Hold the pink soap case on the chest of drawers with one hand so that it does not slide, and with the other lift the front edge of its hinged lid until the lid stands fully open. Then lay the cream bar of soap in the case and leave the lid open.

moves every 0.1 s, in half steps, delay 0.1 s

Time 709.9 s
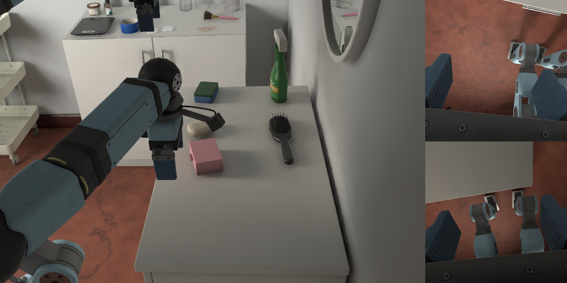C535 R471640434500600500494500400094e423604347 L450615562500600500494500400094e370583620

hold
R500502506504502499500 L503506494499494501500
R498506515510504496500 L508516488499486501500
R496512525514504495500 L514526479497478503500
R496516537521506494500 L518534472496472504500
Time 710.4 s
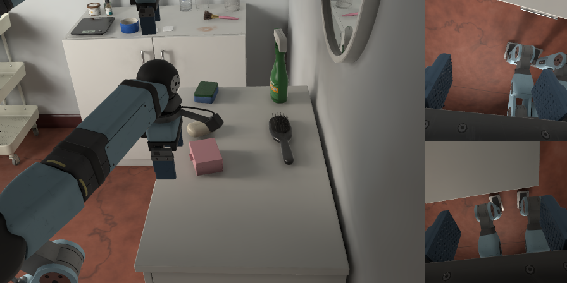C535 R470641437502600505492505400094e423605347 L451617560499600499501499400094e371583619

R495518542526508493500 L518538470494468505500
R494520544526508490500 L520540468494466505500
R494518544526508490500 L520540468496466504500
R494518544527508491500 L520538468494466503500
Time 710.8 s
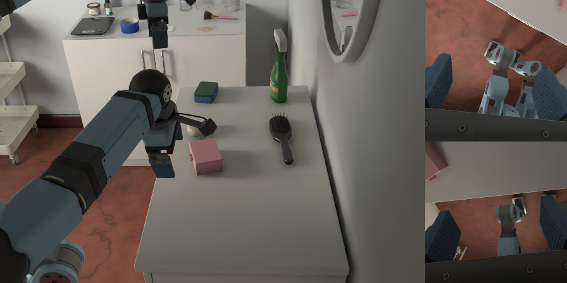C535 R469645446509597523487524404094e422612346 L456626553496600494526496404094e377583617

R494518544527508491500 L520538468493466504500
R494516544527508491500 L520538468494466505500e529500484
R494516544527508491500 L521538470496466504500e525496485
R493518542526508490500 L521538467494466503500
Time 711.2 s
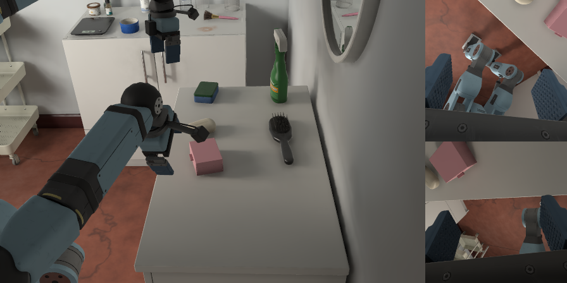C535 R468649456517589542484544412094e420620346 L460634546495599489551493414094e383584613

R493516542526508490500 L520538468493466504500
R494514544527508491500 L521538470494466505500
R494518544527508491500 L521540470496466504500
R494518541527508491500 L521538467494466503500
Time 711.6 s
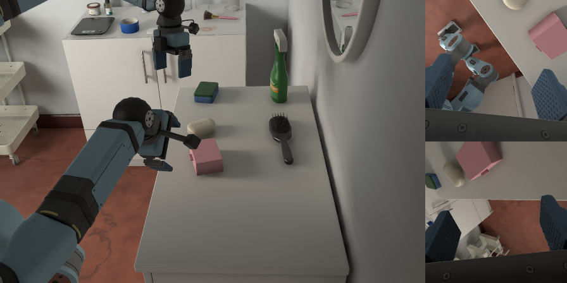C535 R466652466526577558482563424094e417630347 L465643539495598483572492431094e389585610

R494516541527508491500 L520538468494466503500
R495516542526508490500 L520538468494466505500
R495516542526508490500 L521538470494466505500
R494516541527508491500 L523540468496466504500e528506480
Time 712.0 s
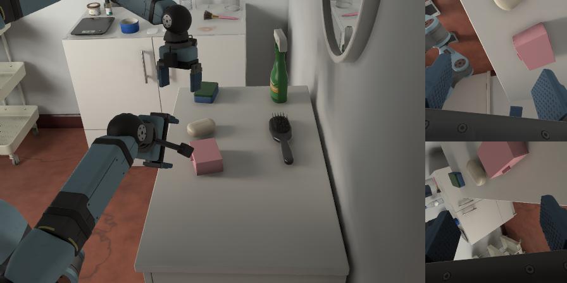C535 R465656475535562570483578439094e414640350 L470652532496597478588493453094e395588606

R493518539527508491500e471560524 L523538468494466503500
R493518539526508490500e468570530 L520538468494466503500e523512481
R493520542526508490500e465572535 L521540470494466505500e524510478
R494518541527508491500 L523536468493466504500
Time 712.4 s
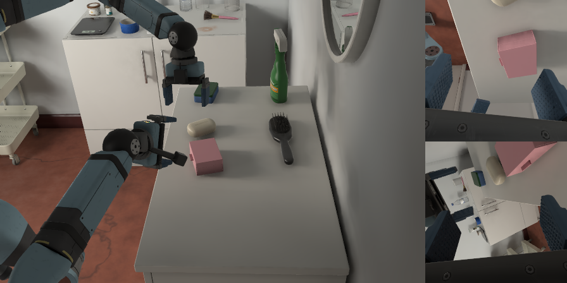C535 R464660484543544579485589458094e407654355 L475661525500596474597494478094e401591602

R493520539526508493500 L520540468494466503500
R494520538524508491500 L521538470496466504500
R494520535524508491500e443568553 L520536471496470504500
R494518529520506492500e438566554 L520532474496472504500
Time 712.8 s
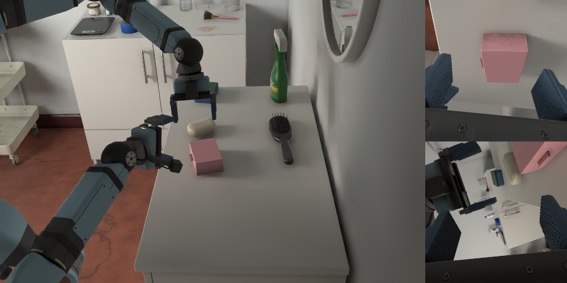C535 R462664493550525583489597477094e398668364 L479669518504595470600498505094e407594597

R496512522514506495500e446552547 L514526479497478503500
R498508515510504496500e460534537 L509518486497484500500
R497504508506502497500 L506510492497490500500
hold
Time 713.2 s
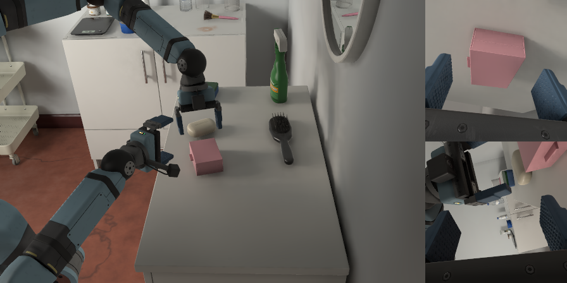C535 R462667497554515583492599487094e387679374 L482674514507595468598500520094e410597593

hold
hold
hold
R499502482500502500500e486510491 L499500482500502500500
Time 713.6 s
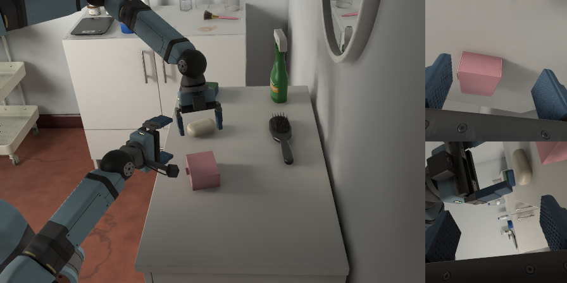C535 R461667498554514583492599488094e385680375 L482674514507595468598500521094e410597593

R499502463e472518482 L499502460
R498502450503502500500e467520476 L498504448500502500500
R497500449e469518472 L497504446500504500500
R496502457500502500500e478512474 L498502456
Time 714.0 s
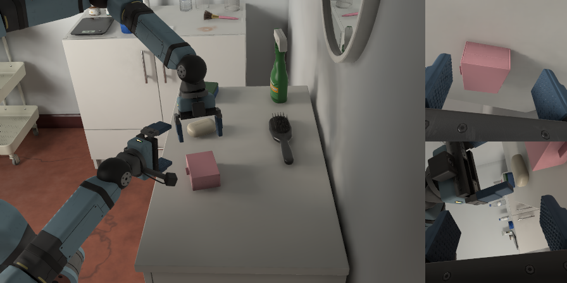C535 R461667489555514582492599489094e381683372 L482675505506595468598500519094e414597589

R498500472e490504480 L499500469
R501500486e496500490 L499500484
Re499500499
hold
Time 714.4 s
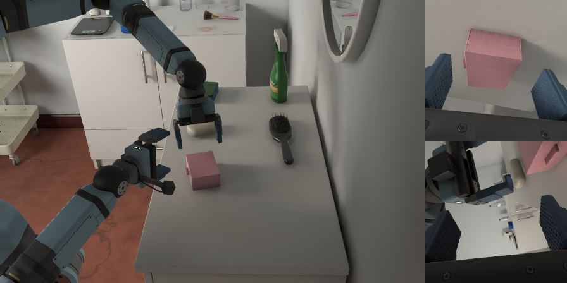C535 R461667484556514582492599489094e378685367 L482675499506595468598500518094e417597585

hold
hold
R508514512 L497524506
R515528522 L494546511
R517530522 L492548512500498500500
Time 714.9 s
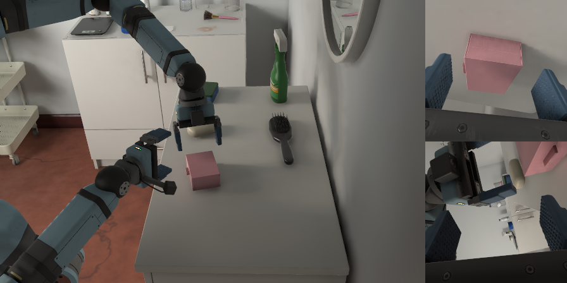C535 R462669485556514582492599489094e378685368 L481679500506595468598500518094e417598585

R515522516 L494536508e499508501
R505512509 L496518504
hold
R500500500
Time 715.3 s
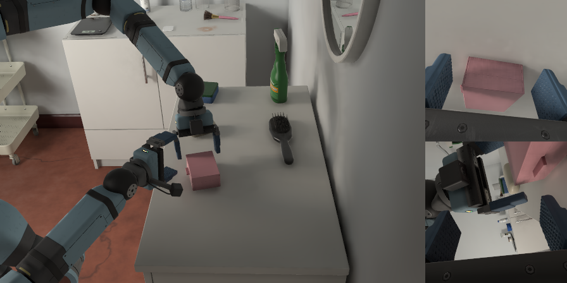C535 R464673489556514582492599489094e380684371 L480685501506595468598500519094e417601585

hold
R503502500 L500502500500500500495
R510508505 L500508503
R516514512 L500516506500500500492
R521512514 L498520507
